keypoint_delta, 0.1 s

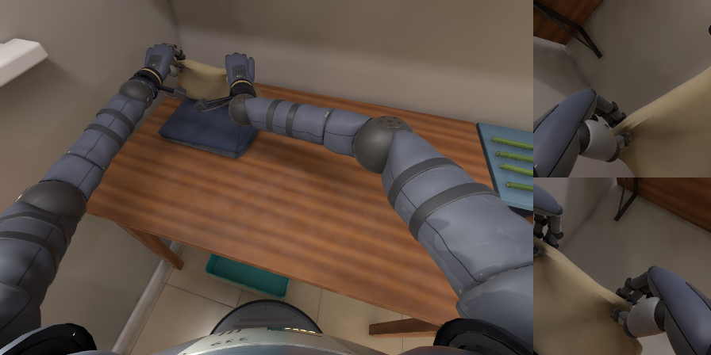R -96 399 657, -11 62 78, -9 -79 61, 2, tips 19 42 122, 24 61 126, 4 58 125, -12 54 122, -28 55 109. L -267 400 707, 14 62 77, -12 78 -61, 3, tips 15 -41 122, 21 -59 126, 5 -59 126, -13 -54 123, -28 -54 109. Base. Camera 577, 0 82 57, 100 0 0

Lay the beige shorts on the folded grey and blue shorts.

R496510489502499500503507496t501530483i495479491m501490495r500499500l500500500 L495510489502498501501505496t505470484i499521491m500511495r500502499l500499500 B500500500
